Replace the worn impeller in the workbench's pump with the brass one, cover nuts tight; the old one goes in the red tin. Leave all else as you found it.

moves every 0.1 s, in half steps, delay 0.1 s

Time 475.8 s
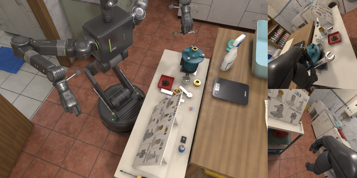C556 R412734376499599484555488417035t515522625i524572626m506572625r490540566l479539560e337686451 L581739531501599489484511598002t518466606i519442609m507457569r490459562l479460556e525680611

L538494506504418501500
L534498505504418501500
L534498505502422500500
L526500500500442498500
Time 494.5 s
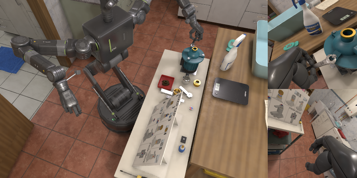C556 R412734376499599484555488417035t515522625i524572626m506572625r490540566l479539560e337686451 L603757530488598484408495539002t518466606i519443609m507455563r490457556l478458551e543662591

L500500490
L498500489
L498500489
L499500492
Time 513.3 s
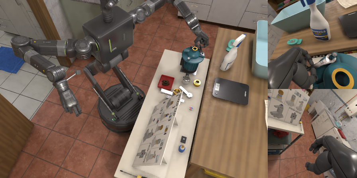C556 R412734376499599484555488417035t515522625i524572626m506572625r490540566l479539560e337686452 L610757510493597478400492499002t518466607i519444609m507455563r490457556l478458551e558701593

L507498497500502500500
L509498497500504500500
L509498497500506500500
L507500497500506500500
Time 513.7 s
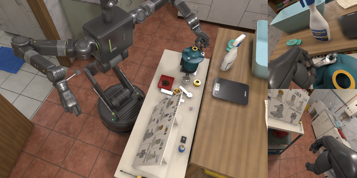C556 R412734376499599484555488417035t515522625i524572626m506572625r490540566l479539560e337686452 L611757510493597478400493501002t518466607i519444609m507455563r490457556l478458551e558701593

L507500497502506500500
L505500495502506500500
L505498493
hold
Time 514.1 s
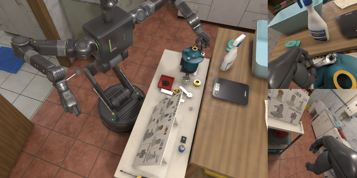C556 R412734376499599484555488417035t515522625i524572626m506572625r490540566l479539560e337686452 L612757510492597479400492505002t518466607i519444609m507455563r490457556l478458551e559702593

hold
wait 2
L503500496500502500500
L503500492
L504500490500502502500
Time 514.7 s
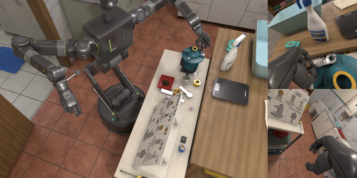C556 R412734376499599484555488417035t515522625i524572626m506572625r490540566l479539560e337686452 L612757509492597479400493505002t518466607i519444609m507455563r490457556l478458551e559702592

L504498490
L504500490500502500500
L502500490t501492496i500506497
L502500490
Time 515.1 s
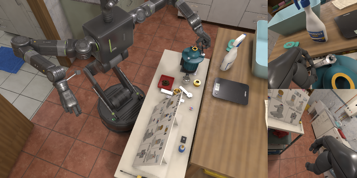C556 R412734376499599484555488417035t515522625i524572626m506572625r490540566l479539560e337686452 L613757508491597479401492507002t518466607i519444609m507455563r490457556l478458551e560704592

hold
hold
hold
L513500494500520500500
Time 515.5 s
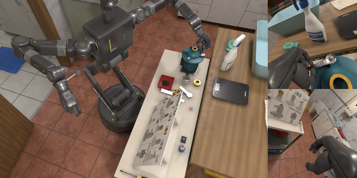C556 R412734376499599484555488417035t515522625i524572626m506572625r490540566l479539560e337686452 L613757507491597479401492507002t517466607i518443609m507455563r490457556l478458551e560705591

L526500492500540500500
L534500489500554500500
L533498485500556500500
L531498483500556500500
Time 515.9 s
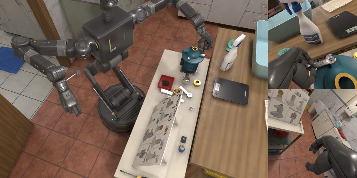C556 R411734376499599484555488417035t515522625i524572626m506572625r490540566l479539560e337686452 L616757506487597481404492527002t517466607i518443609m507455563r490457556l478458551e561706591

L529498480500556500500
L528500478500556500500
L526500476500554498500
L517500482500536498500
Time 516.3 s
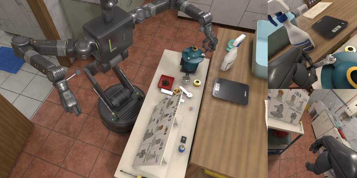C556 R412734376499599484555488417035t515522625i524572626m506572625r490540566l479539560e337686452 L621757503480597487420492560002t517466607i518443609m507455563r490457556l478458551e564712586

L507498491e506506489
Le502494498
L500498498500500500500
hold
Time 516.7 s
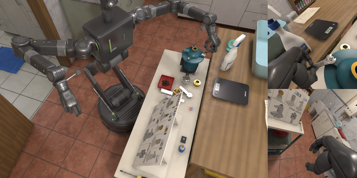C556 R412734376499599484555488417035t515522625i524572626m506572625r490540566l479539560e337686452 L623757501479597490431492572002t517466607i518443609m507455563r490457556l478458551e566716582

hold
L507500491502514500500
L513500484502530500500
L516500476500542500500
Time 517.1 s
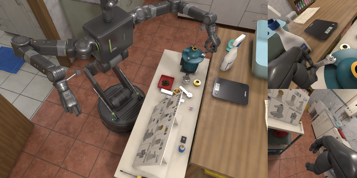C556 R412734376499599484555488417035t515522625i524572626m506572625r490540566l479539560e337686452 L623757501479597491432492573002t518466607i518444609m507455563r490457556l478458551e567716581

L516500474500544500500
L514500474500544500500
L512498474500540500500
L507498481500528500500
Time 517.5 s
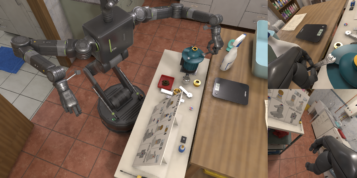C556 R412734376499599484555488417035t515522625i524572626m506572625r490540566l479539560e337686452 L625757497477597497455492589002t518467607i518444609m507455563r490457556l478458551e571722571

hold
hold
hold
L500498500500492500500
